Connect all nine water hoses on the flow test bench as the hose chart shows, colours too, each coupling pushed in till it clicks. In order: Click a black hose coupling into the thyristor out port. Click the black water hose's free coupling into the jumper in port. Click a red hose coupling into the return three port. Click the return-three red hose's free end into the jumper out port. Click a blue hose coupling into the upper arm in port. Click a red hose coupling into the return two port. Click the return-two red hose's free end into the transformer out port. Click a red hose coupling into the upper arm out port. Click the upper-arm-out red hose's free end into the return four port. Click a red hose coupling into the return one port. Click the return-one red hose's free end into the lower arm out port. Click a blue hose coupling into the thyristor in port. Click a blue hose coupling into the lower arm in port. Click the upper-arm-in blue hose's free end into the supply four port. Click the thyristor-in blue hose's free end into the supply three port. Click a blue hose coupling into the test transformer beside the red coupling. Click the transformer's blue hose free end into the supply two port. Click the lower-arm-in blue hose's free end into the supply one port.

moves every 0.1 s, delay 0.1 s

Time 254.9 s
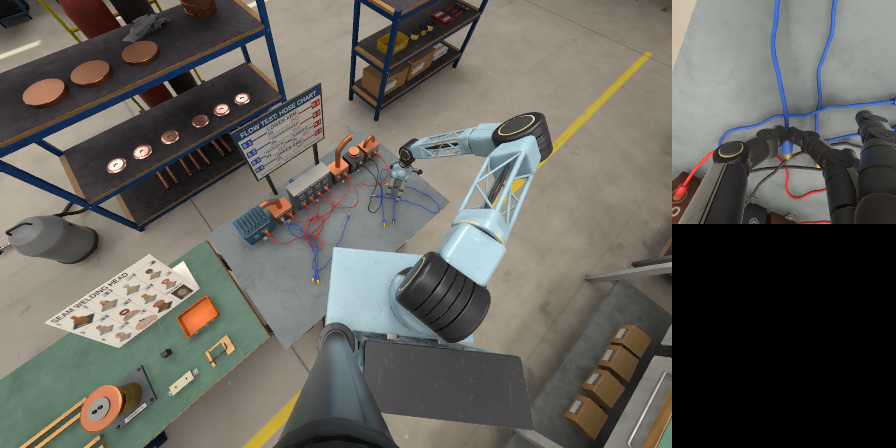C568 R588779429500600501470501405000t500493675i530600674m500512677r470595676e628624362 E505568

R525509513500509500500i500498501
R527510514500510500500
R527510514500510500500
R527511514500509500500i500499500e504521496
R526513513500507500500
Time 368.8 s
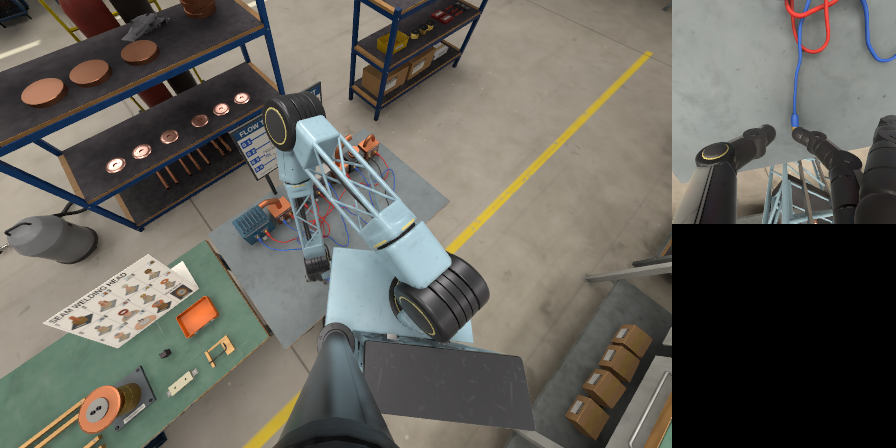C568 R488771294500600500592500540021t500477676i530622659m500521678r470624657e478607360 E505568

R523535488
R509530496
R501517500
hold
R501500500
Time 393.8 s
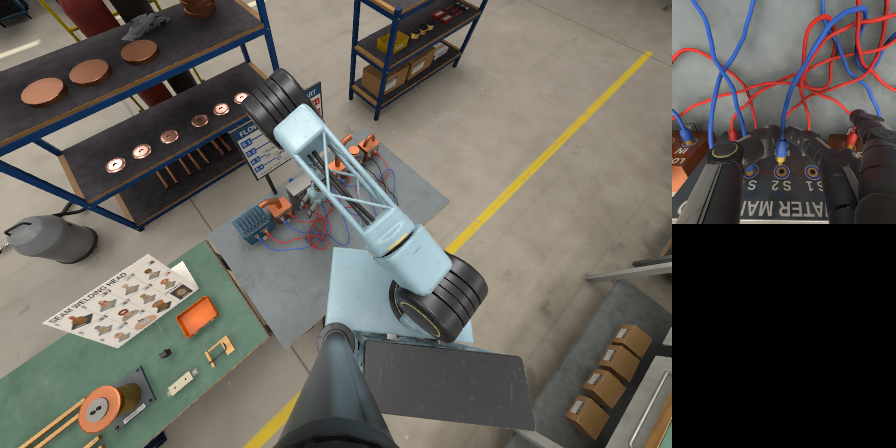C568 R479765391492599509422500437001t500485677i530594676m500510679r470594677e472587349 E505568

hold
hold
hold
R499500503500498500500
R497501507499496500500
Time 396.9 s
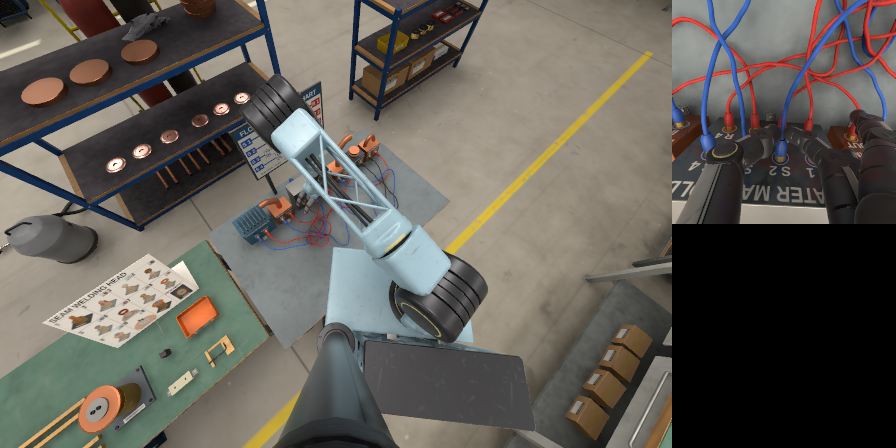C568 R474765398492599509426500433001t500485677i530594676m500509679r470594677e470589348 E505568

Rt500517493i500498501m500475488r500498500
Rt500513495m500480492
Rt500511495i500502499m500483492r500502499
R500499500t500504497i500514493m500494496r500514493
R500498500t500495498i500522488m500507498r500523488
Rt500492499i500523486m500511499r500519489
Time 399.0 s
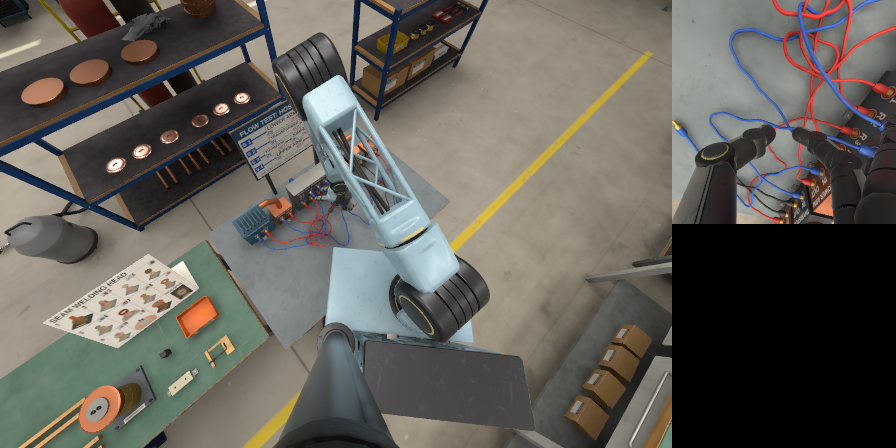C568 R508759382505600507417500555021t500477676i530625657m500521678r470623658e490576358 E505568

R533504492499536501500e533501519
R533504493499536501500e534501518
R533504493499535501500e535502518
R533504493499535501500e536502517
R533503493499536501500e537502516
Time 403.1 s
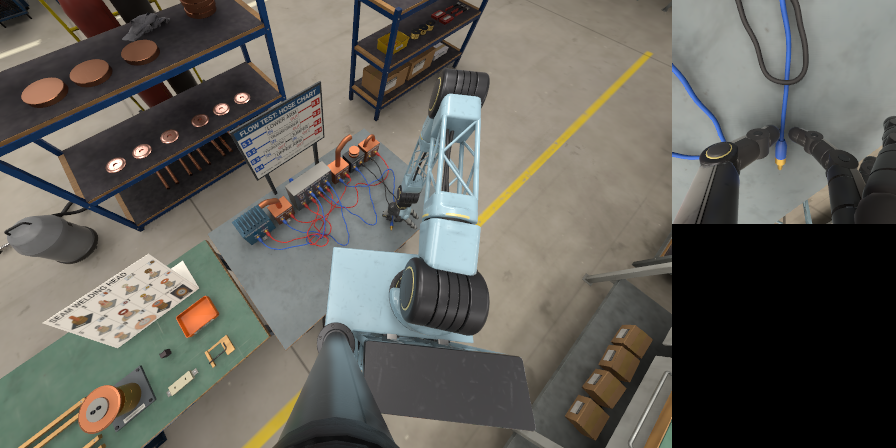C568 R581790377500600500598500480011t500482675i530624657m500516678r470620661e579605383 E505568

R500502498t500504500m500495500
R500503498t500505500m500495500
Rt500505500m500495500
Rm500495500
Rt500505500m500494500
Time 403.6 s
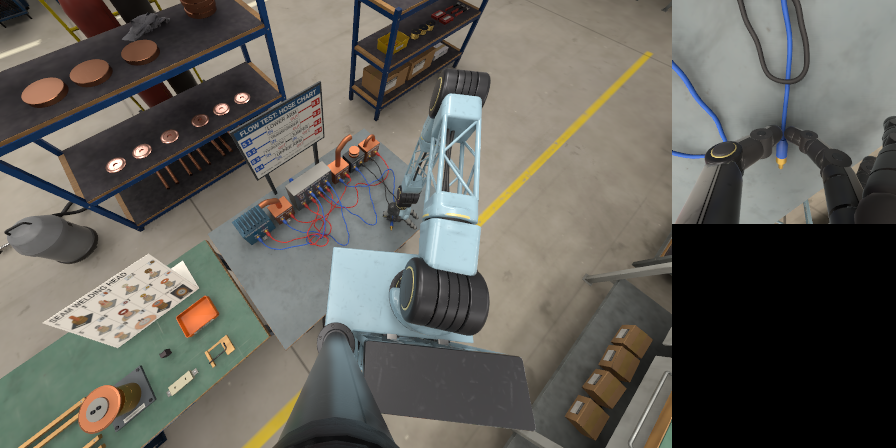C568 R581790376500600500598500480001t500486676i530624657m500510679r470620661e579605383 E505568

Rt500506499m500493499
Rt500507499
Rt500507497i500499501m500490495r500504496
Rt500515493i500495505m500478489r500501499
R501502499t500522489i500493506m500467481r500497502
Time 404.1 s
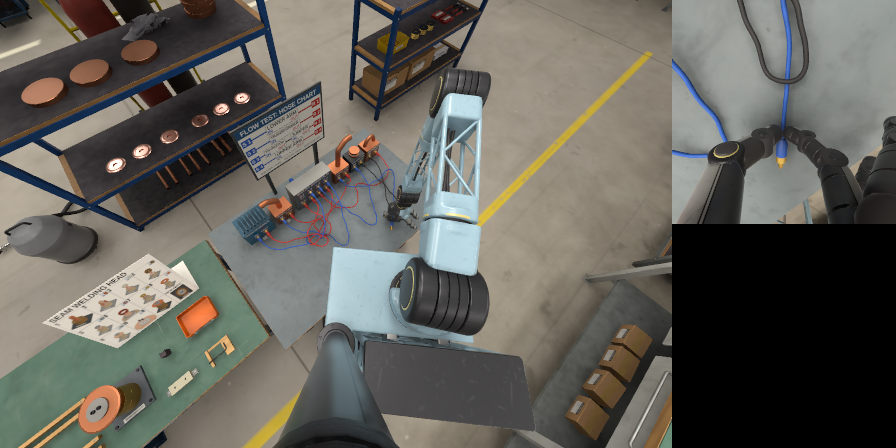C568 R581790376500600500598500480000t500486677i530624657m500509680r470620661e579605383 E505568

R501497500t500524488i500493506m500465480r500495504
R501492501i500492506m500466480r500495504
R500489501i500492506r500497502
R500491501i500492506r500497502
Ri500492505
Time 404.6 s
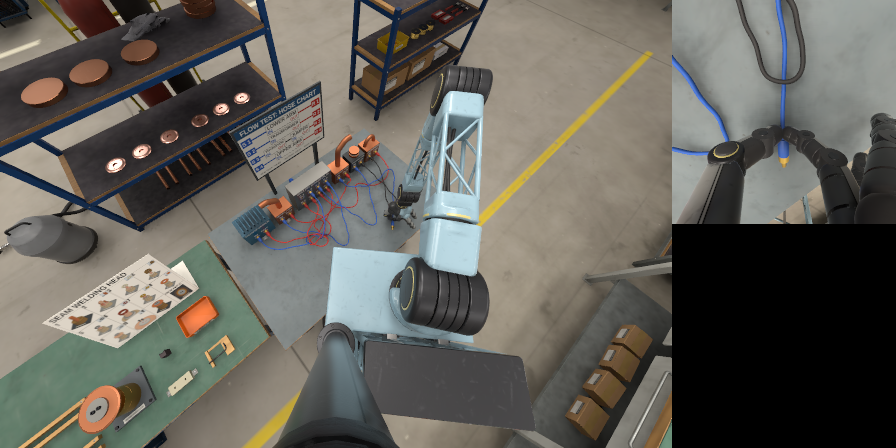C568 R581787376500600500598500480000t500487676i530614666m500507679r470611668e579602382 E505568

Ri500493504r500497502
Ri500495503r500497502
Ri500494503
R495499501500502500500
R487498503500507500500i500496502
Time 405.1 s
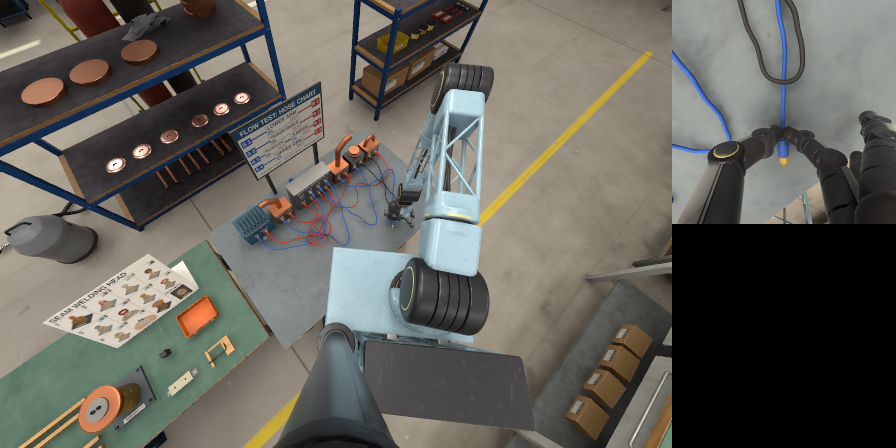C568 R581786377500600500598500480000t500487676i530603673m500507679r470607671e578601382 E505568

R478496506500510500500i500496502
R473496507500512500500i500496502
R472496506500513500500
R472496505500513500500i500498501
R472496504500513500500i500498500
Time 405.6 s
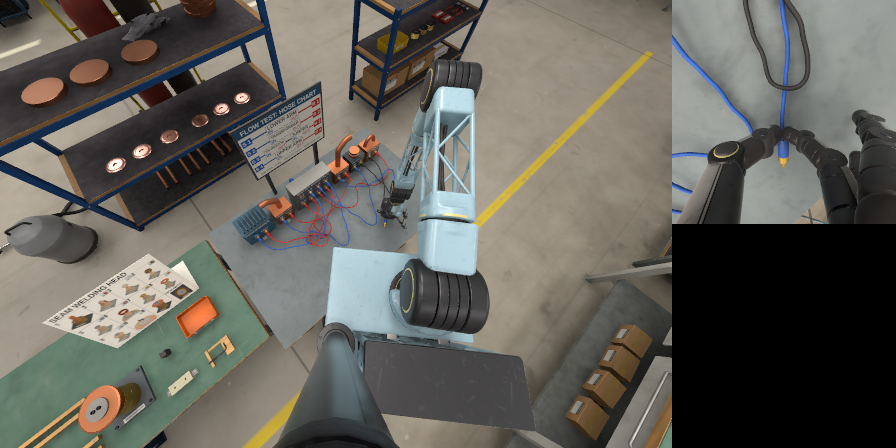C568 R569785379500600500592499461000t500487676i530597676m500507679r470606671e567599384 E505568

R471497504500513501500
R470498502500513501500i500499500
R471499500500513500500
R471500499500511500500
R471502498500508500500
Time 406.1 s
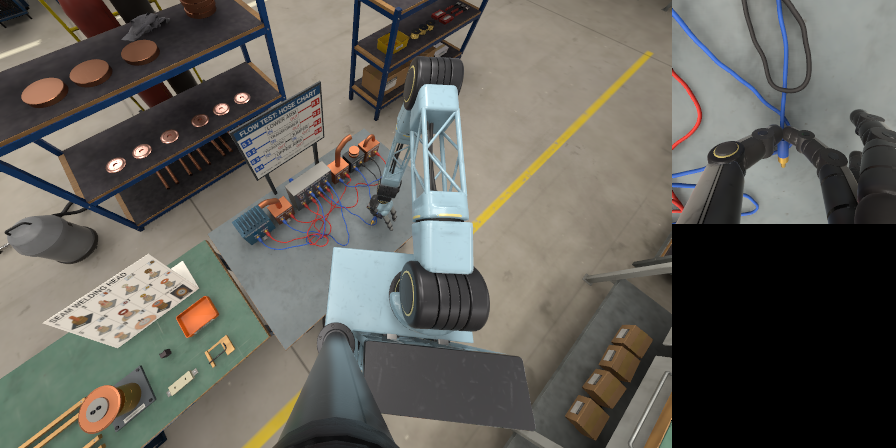C568 R555784381500600500582500443000t500487676i530595676m500507679r470606671e558599384 E505568

R476505498500505500500
R483510498
R491510499e492510502
Re496506501
hold
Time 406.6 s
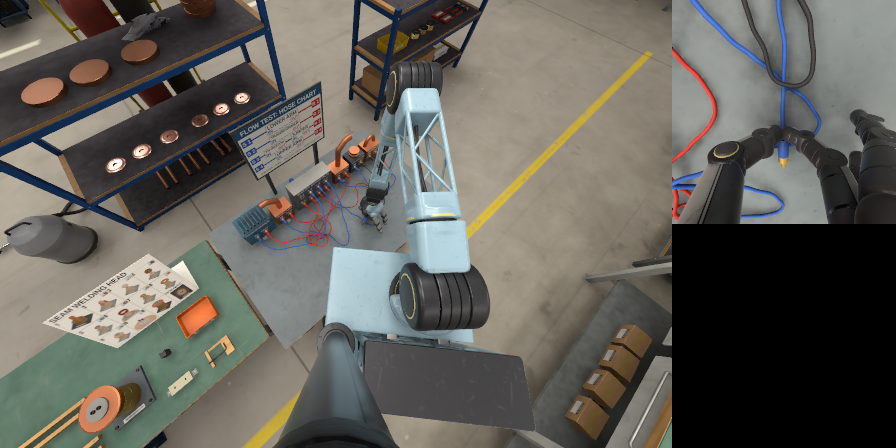C568 R545787380500600500577500436000t500487676i530595676m500507679r470606671e549602385 E505568

hold
hold
hold
Rt500520490i500503499m500471483r500501499
Rt500509495i500513493m500486492r500508494
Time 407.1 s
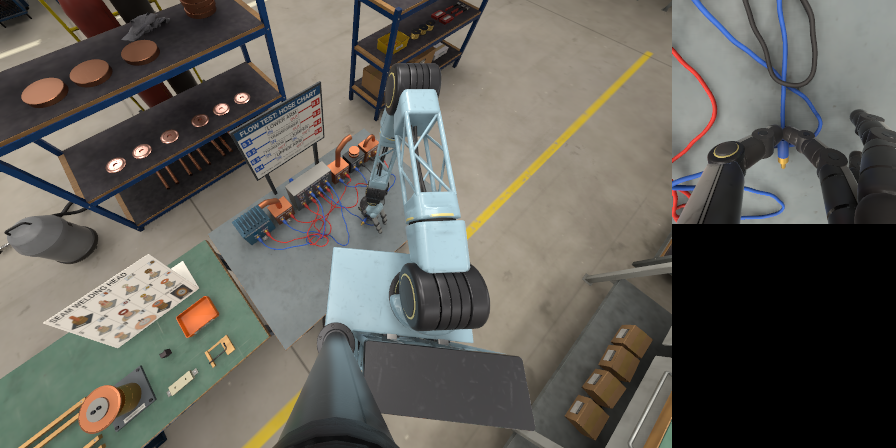C568 R545787380500600500577500436000t500487676i530595676m500507679r470606671e548602385 E505568

Rt500497498i500521488m500505498r500510493
Rt500492499m500511499r500512491
Rt500492500i500516489m500512500r500511491
Ri500511491r500509492
Rt500498500m500503500
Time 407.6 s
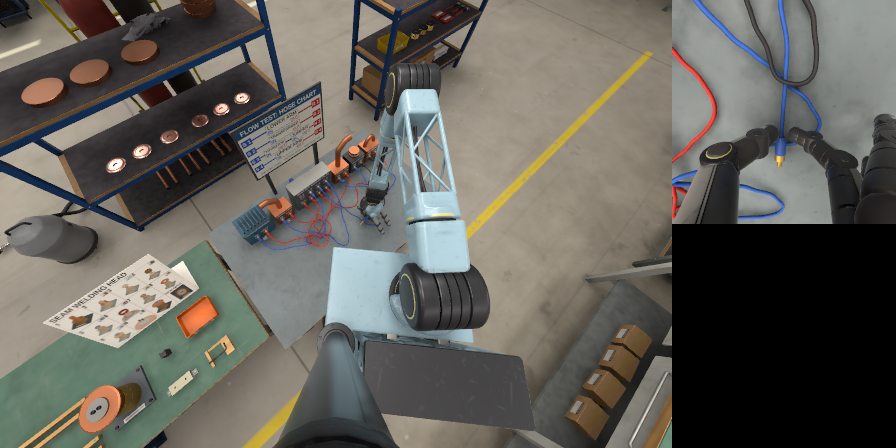C568 R545787380500600500577500436014t500480676i530620661m500518678r470621660e548602385 E505568

hold
Ri500504496m500499500
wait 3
R500504500t500501500i500503497m500498500r500500501
R500507501t500506498i500501499m500491497r500496504
R499509501t500501500i500504497m500498499r500499501
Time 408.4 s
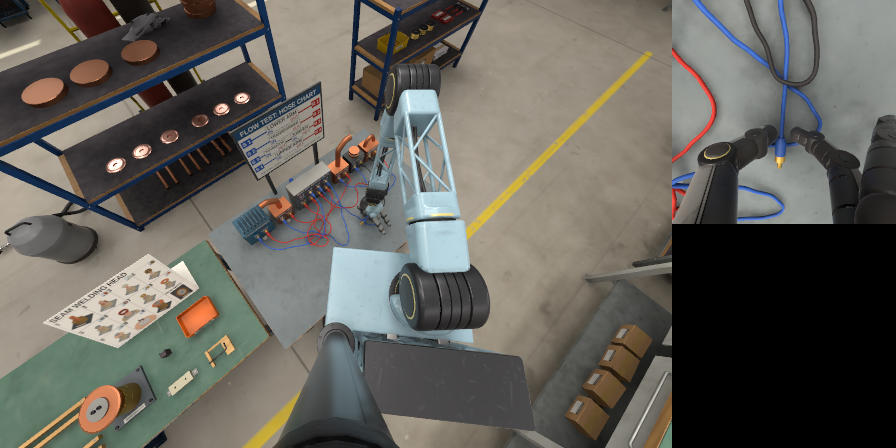C568 R545788380500600500577500436014t500480675i530621661m500517678r470626656e548603385 E505568

R499507501501499500500i500503497m500502501
R499505499t500498501i500504496r500502498
hold
hold
R500500499t500501501m500498501
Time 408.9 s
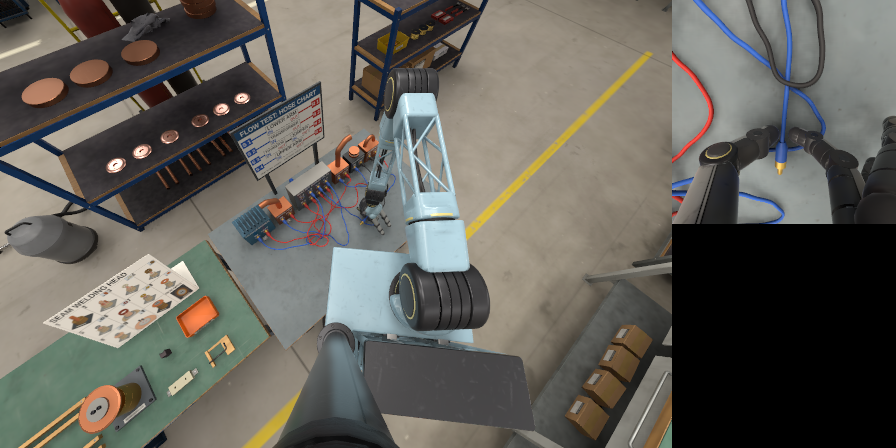C568 R544791380500600501578500437011t500481675i530624657m500516678r470623659e548606386 E505568

R500499498t500503501m500496501
Rm500496500
R500501499t500505500m500494500
Rt500505500m500494500
Rt500505500m500494500
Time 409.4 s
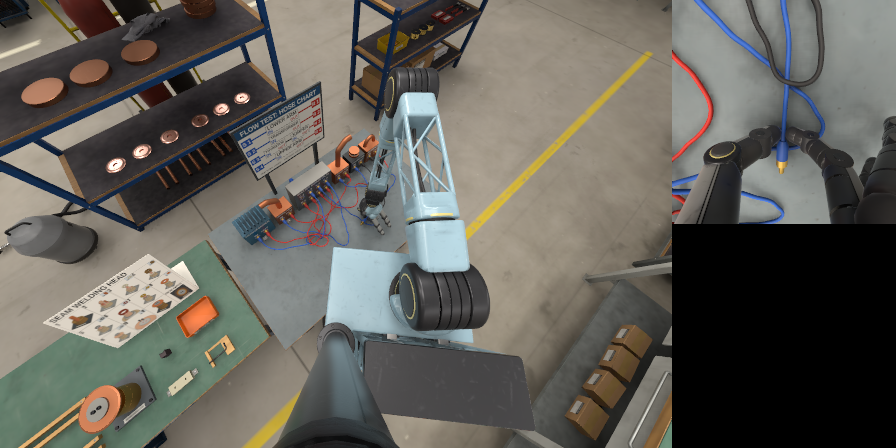C568 R545790380500600501578500437004t500484676i530624657m500511679r470622659e549605385 E505568

Rt500506499m500493499
Rt500507497i500499501m500491496r500502498
Rt500515493i500494505m500478489r500499501
Rt500522489i500493506m500468482r500495504
Rt500524489i500492506m500466481r500492507
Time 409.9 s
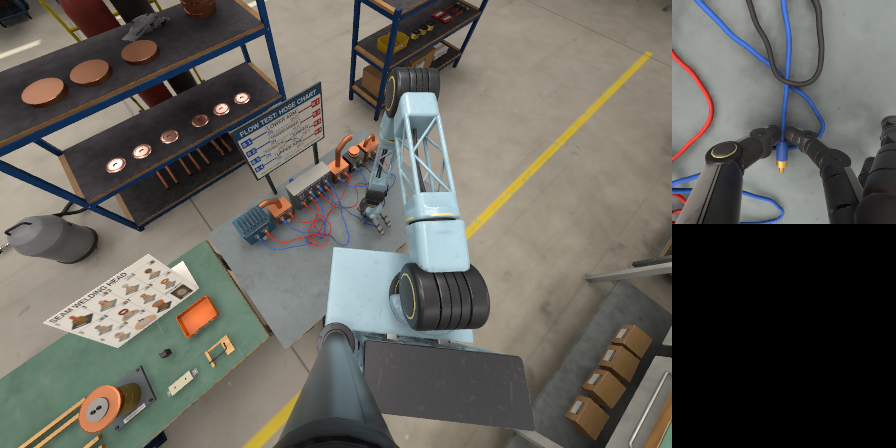C568 R544790380500600501578501437002t500485677i530621660m500510679r470621660e549605385 E505568

R500501499i500492506r500491507
R501496500i500492506r500492506
R501490501i500492505r500493505
R501486501i500492505
R501486501i500492505r500497502
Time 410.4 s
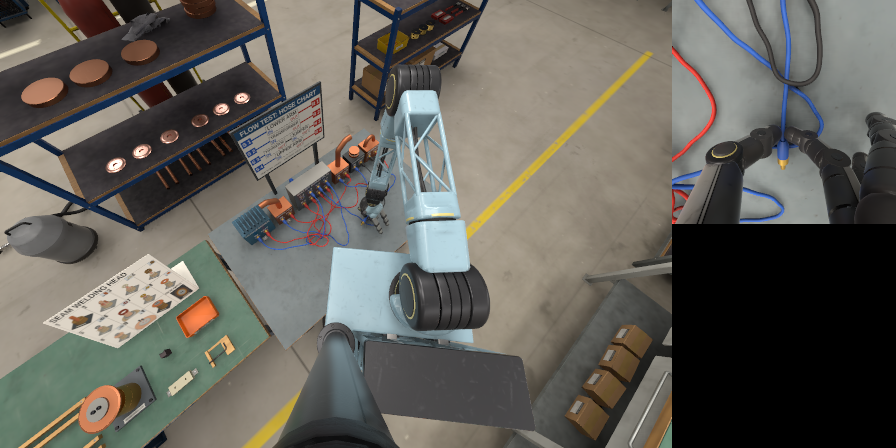C568 R545788380500600501578500437002t500485677i530609669m500510679r470609669e549604385 E505568

R501491501i500492505r500498501
Ri500492504
Ri500493503r500498501
Ri500495502r500497502
Ri500497502r500496502
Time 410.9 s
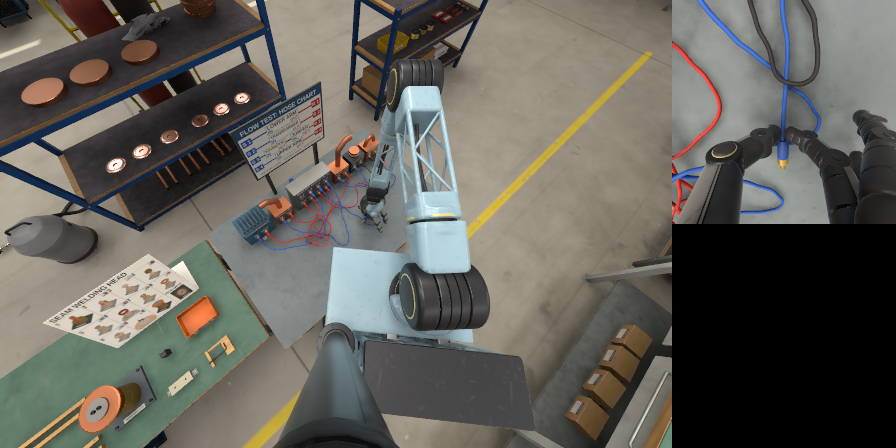C568 R545785380500600500578500437002t500485677i530597675m500510679r470606671e549600384 E505568

Ri500498501
R499499499
R493495494r500497501
R485491488500501500500r500496502
R478488483500502501500r500496502
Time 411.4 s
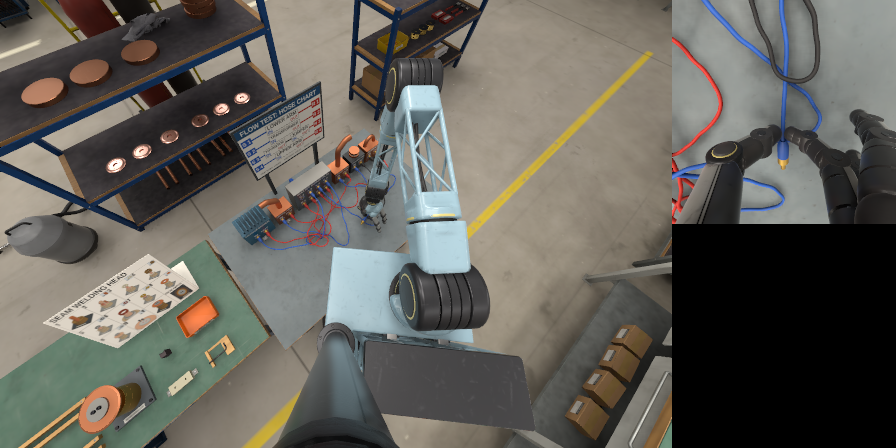C568 R542783378500600500577500436002t500485677i530594676m500510679r470600674e546598384 E505568

R474487481499504501500r500496502e481489496
R473487480499508501500e480489495
R472487481499513502500e487489496
R472488481498516502500e494491497
R472488482498516502500r500499500e495492497
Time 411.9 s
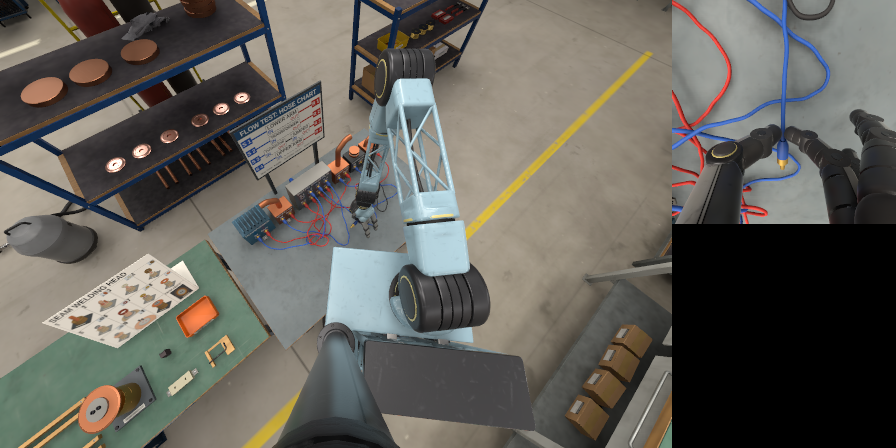C568 R528776368498600499565501424002t500485677i530594676m500510679r470596676e540592382 E505568

R471489482498515502500e495494497
R470489483498515503500r500499500e497492498
R470489483498516503500
R470489483499516503500
R470490484499516502500
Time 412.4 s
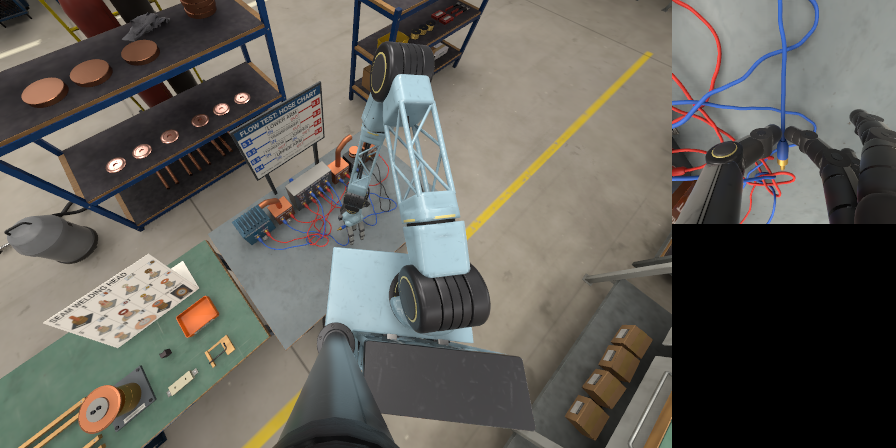C568 R514771360494600498544501410002t500485677i530594676m500510679r470594676e537590381 E505568

R470490485498515502500
R473492487498513502500
R479493490499510502500
R489496494500506502500
R497498498500502501500
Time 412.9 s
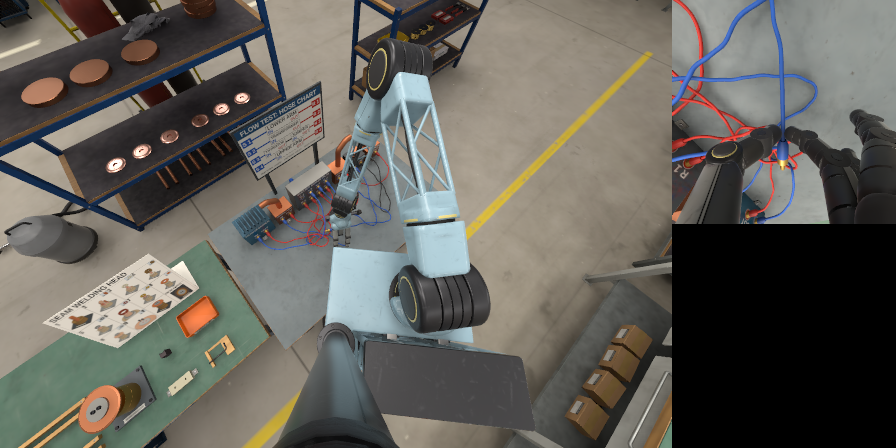C568 R501767354490599498521500402002t500485677i530594676m500510679r470594676e537589381 E505568

R500500499
hold
hold
hold
hold
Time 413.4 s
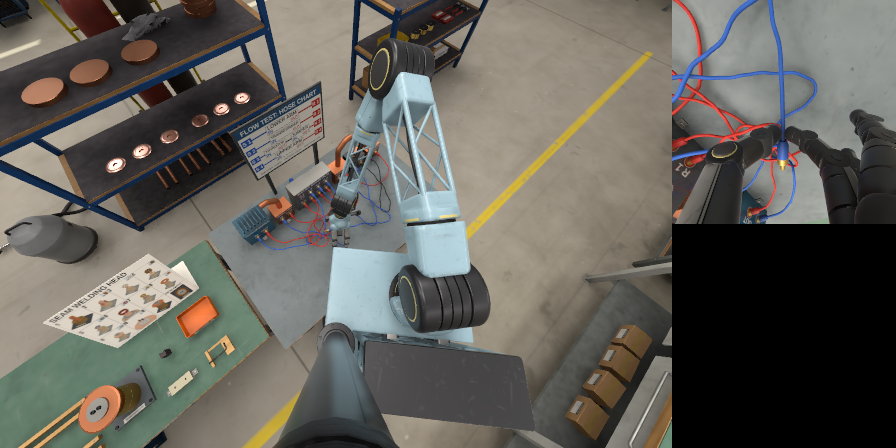C568 R501767354490599498521500402002t500485677i530594676m500510679r470594676e537589381 E505568

R490498505500509500500
R480495509500519499500e482495495
R473493513500526498500e481494495
R470493514500529497500e485496496
R471493516499530497500e485496496
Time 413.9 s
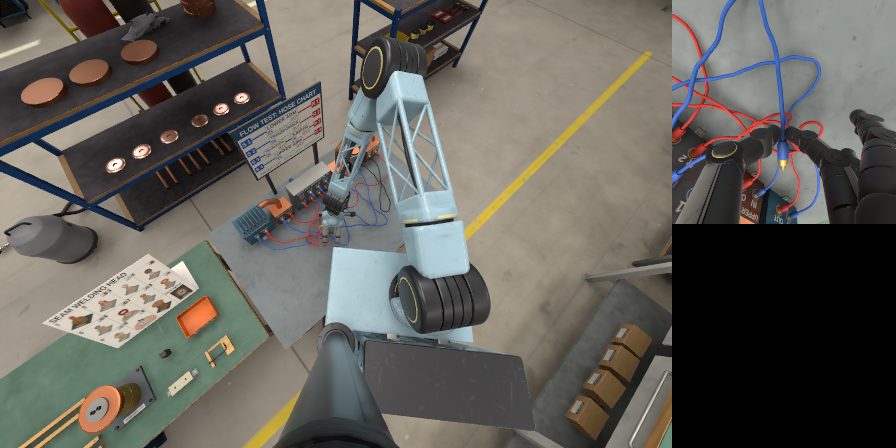C568 R493765358491600500494500400002t500485677i530594676m500510679r470594676e533587380 E505568

R473493517499529497500e478494493
R473492519499529497500e474492491
R475494521499529497500e477493492
R480496526499530498500e487498496
R484499528499529498500e495504500
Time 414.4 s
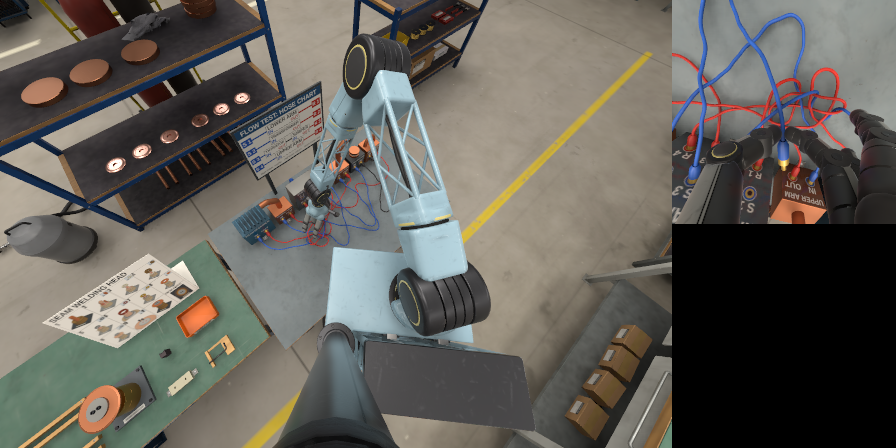C568 R480762368498600501444500417002t500485677i530594676m500510679r470594676e523584376 E505568

R484503528498524499500e497509502
R483507526499517499500
R483509523500509500500
R485509519
R491506511
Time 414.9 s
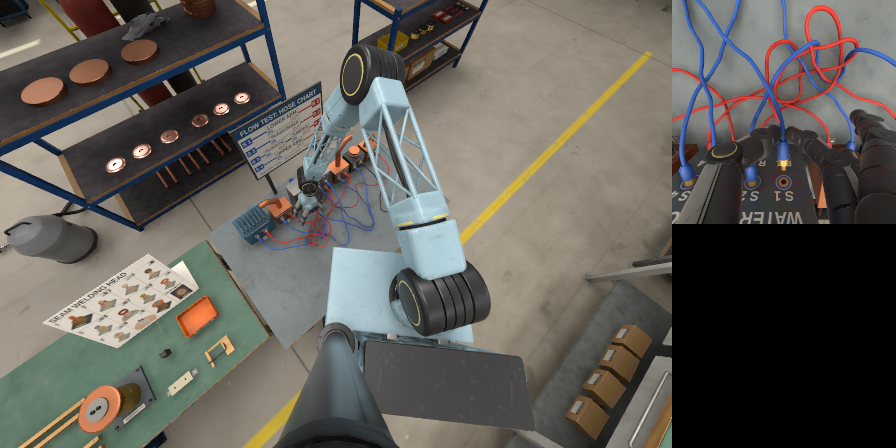C568 R470765382500600500421500439002t500485677i530594676m500511679r470594676e521592378 E505568

hold
hold
hold
hold
hold
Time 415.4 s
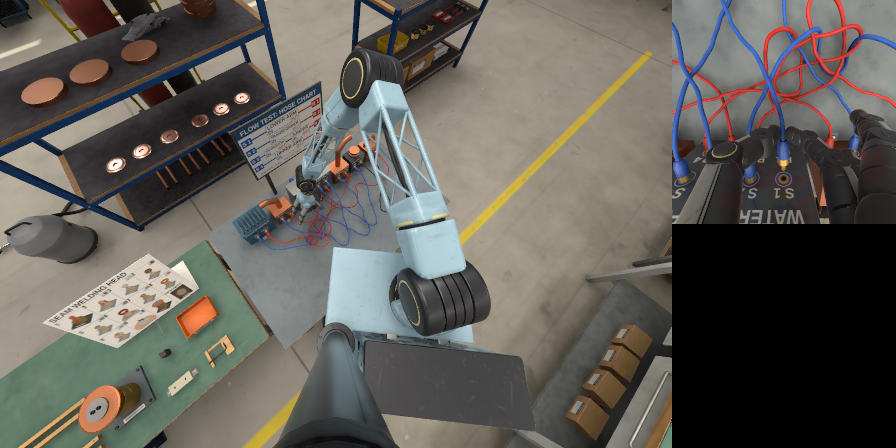C568 R469766383499600500421500439002t500485677i530594676m500511679r470594676e521592378 E505568

R500500500
hold
R497500503499500499500
R494500507
R493500509
R494500509499500500500
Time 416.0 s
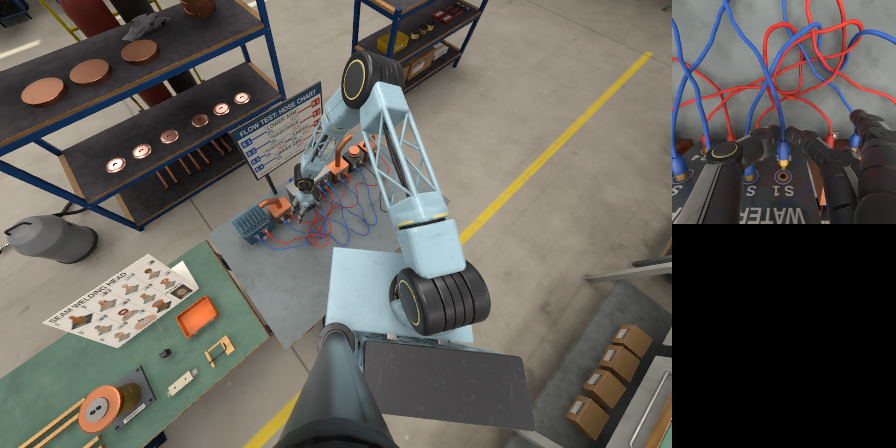C568 R468766384500600500421500439002t500485677i530594676m500511679r470594676e522594379 E505568

R493500508
R494500507
R495501505
R496500504
R497499503
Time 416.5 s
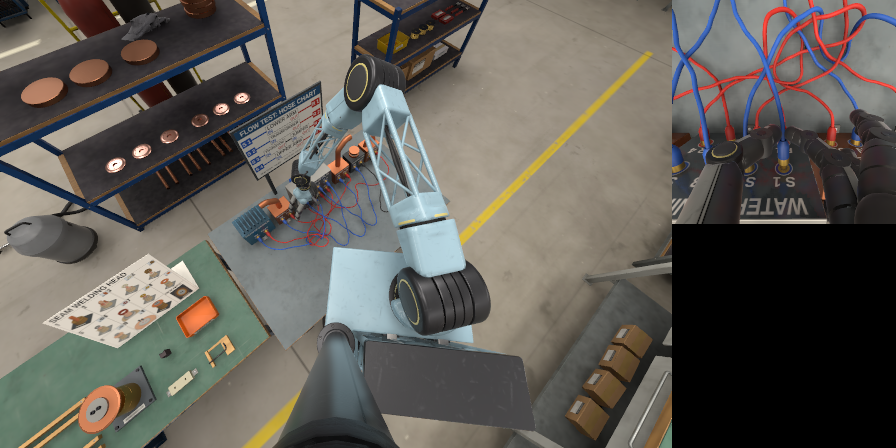C568 R465766388500600499421500439002t500485677i530594676m500511679r470594676e524597380 E505568

hold
hold
hold
R499499502502497501500
R498499502503494502500
R496498503503493502500
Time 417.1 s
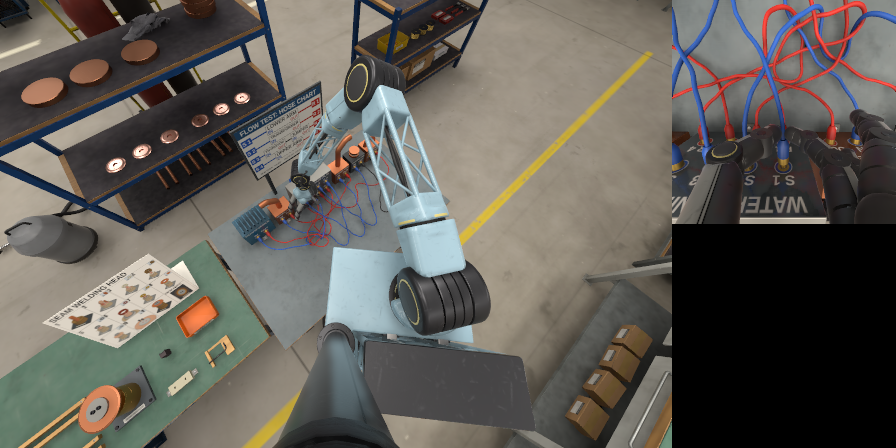C568 R464766388500600499422500438002t500485677i530594676m500510679r470594676e523597380 E505568

R495499504502495502500
R494499507
R493500508
R492499510
R491499511
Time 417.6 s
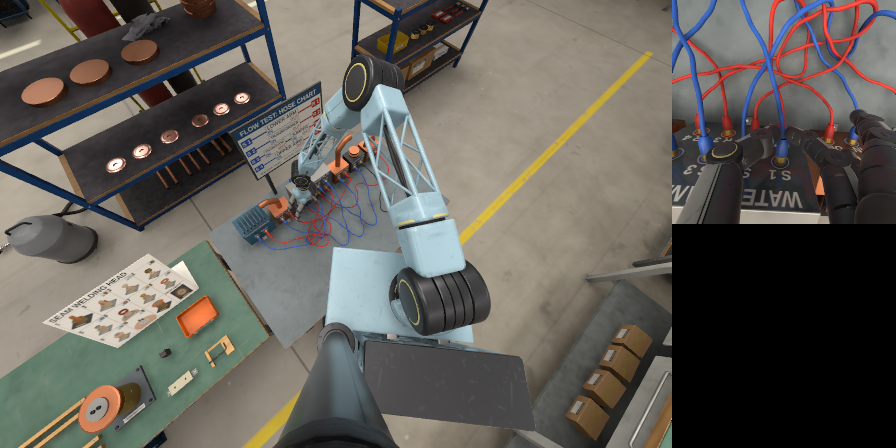C568 R463766390498600501426500433002t500485677i530594676m500511679r470594676e522597380 E505568

R491498511
R494499507
R497498502
R501499497
R502499497
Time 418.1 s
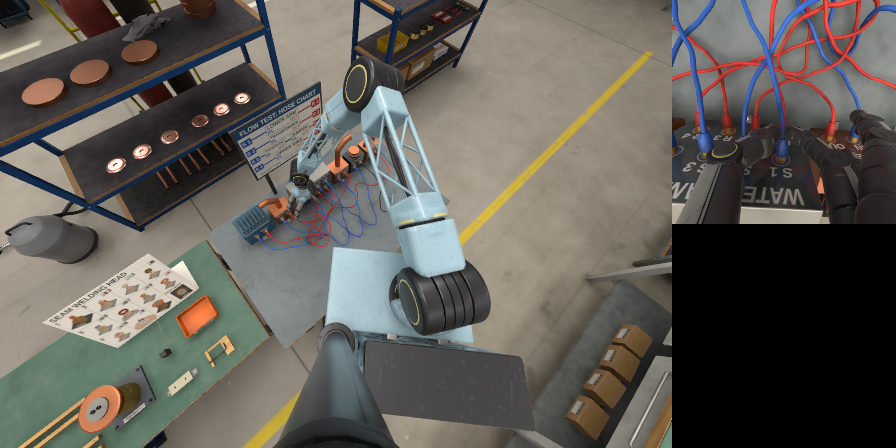C568 R462766391498600501426500433002t500485677i530594676m500511679r470594676e522598381 E505568

hold
hold
hold
R500499500t500520490i500503499m500471483r500503499
R500498500t500503496i500514493m500491493r500514493
R500497500t500484499i500521487m500516499r500521487
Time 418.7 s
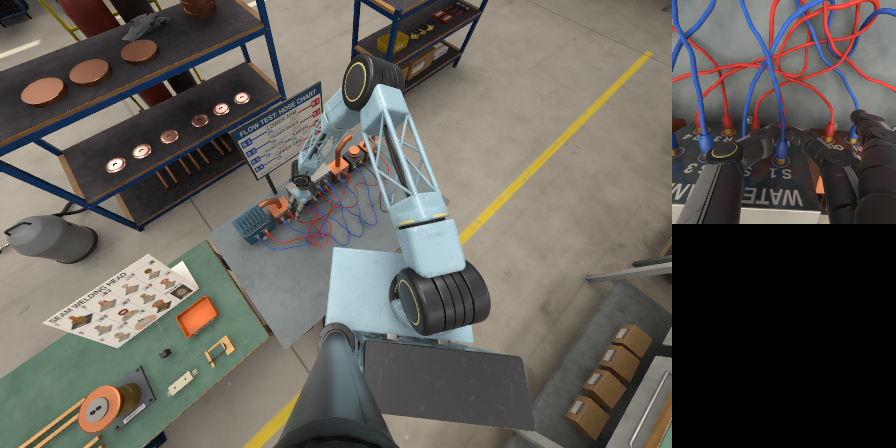C568 R463765390498600502426500433003t500485676i530599674m500511678r470599674e523596380 E505568

R500496500t500477500i500523485m500524500r500524484
R503490497t500477500i500517487m500526501r500517487
R507483492t500487500i500510492m500514500r500510492
R515473483t500495500
R523467473t500499500i500505496r500504496
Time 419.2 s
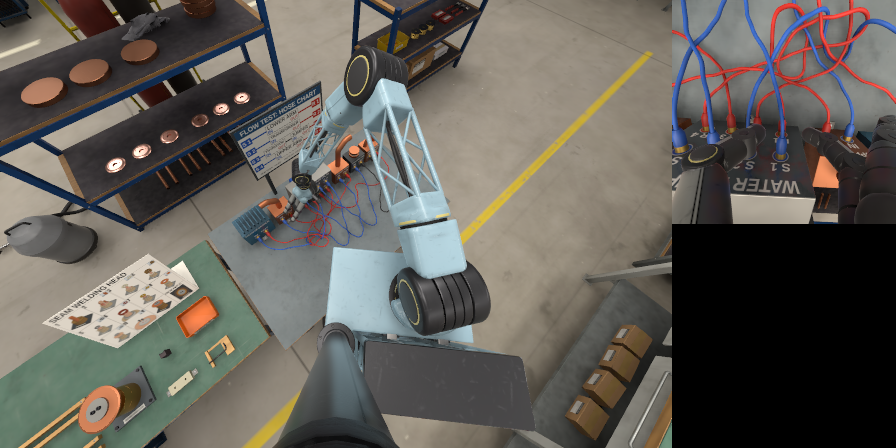C568 R465760388497600502426499433050t500462676i530621660m500536678r470622660e523592379 E505568

R530465465500500499500r500503497
R534466460i500502498
R537469457499500499500m500499500
R538470456
R536473459498500499500
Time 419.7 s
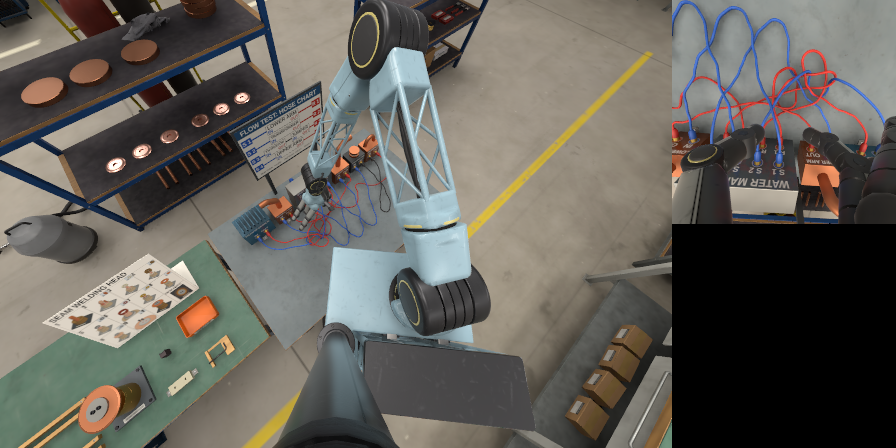C568 R481743369498600502426500433050t500462676i530625656m500536678r470622659e525568370 E505568

R532476463e514473487
R525483471e515481492
R518488480e517489497
R510494489e512496500
Re505499501
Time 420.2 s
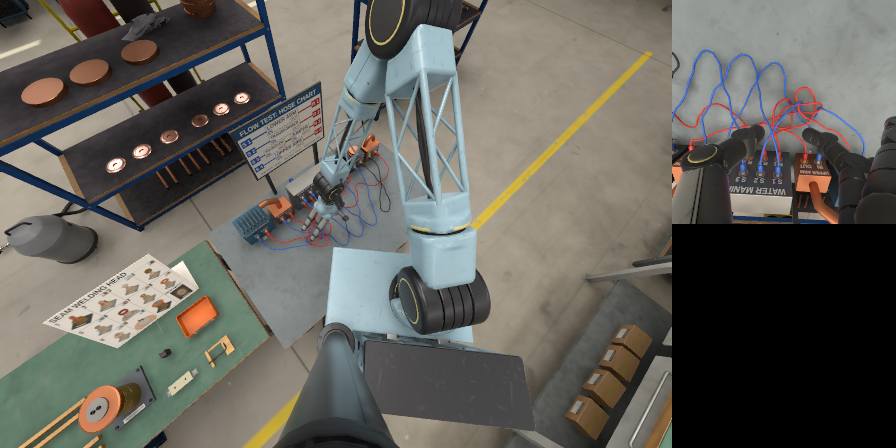C568 R494733354498600501426499433050t500462676i530625656m500535678r470622659e531555364 E505568

hold
R500501500500500499500
hold
hold
hold
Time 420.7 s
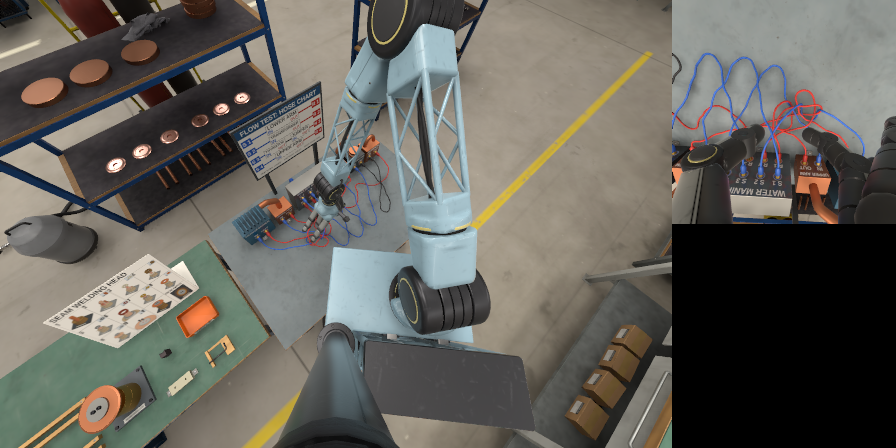C568 R494733353499600501426500432050t500462676i530625656m500535678r470622659e532555364 E505568

hold
hold
hold
hold
hold
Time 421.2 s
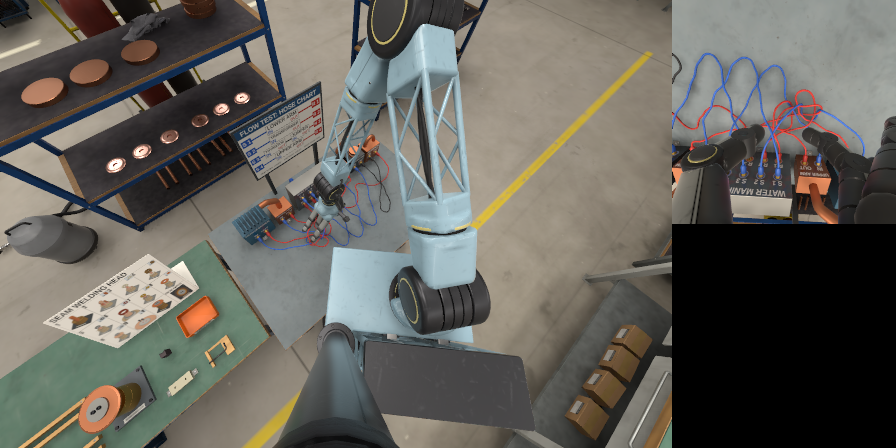C568 R494733353499600501426500432050t500462676i530625656m500535678r470622659e532555364 E505568

hold
hold
hold
hold
hold
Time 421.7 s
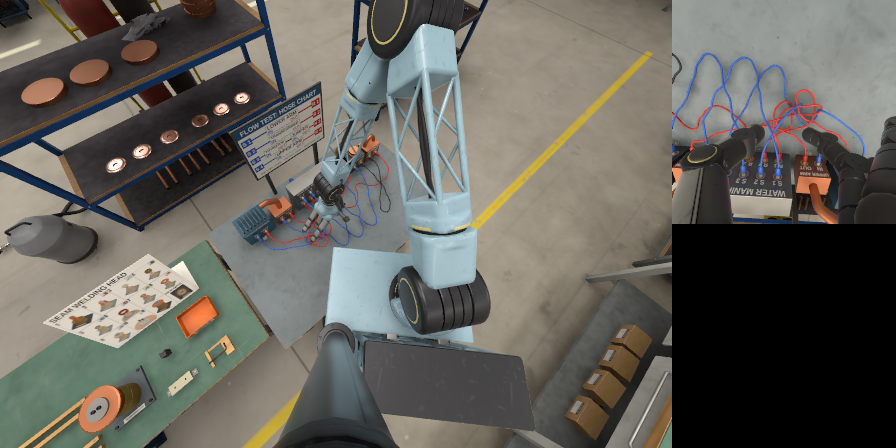C568 R494733353499600501426500433050t500462676i530625656m500535678r470622659e532555364 E505568

done
